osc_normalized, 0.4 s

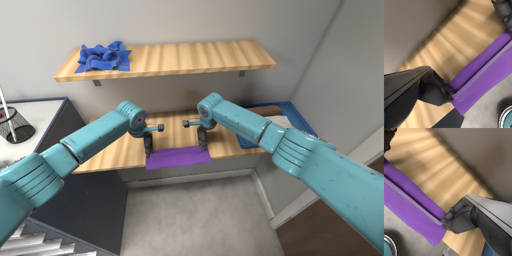R 544 -104 30, -45 -1 -89, 89 1 -45, 0, tips 11 44 124, 22 47 125, 2 50 126. L 535 114 30, -45 0 -89, -89 0 45, 0, tips 9 -43 124, 20 -45 124, 6 -54 128. Base. Camera 124 -9 613, 67 -8 -74, -12 -99 0

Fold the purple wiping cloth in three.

[0.023, -0.001, -0.013, 0.004, 0.018, 0.000, 0.99, 0.000, 0.000, 0.000, 0.000, 0.000, 0.000, 0.000, 0.000, 0.000, 0.031, 0.004, -0.011, 0.001, 0.023, 0.001, 0.99, 0.000, 0.000, 0.000, 0.000, 0.000, 0.000, 0.000, 0.000, 0.000, 0.000, 0.000, 0.000]
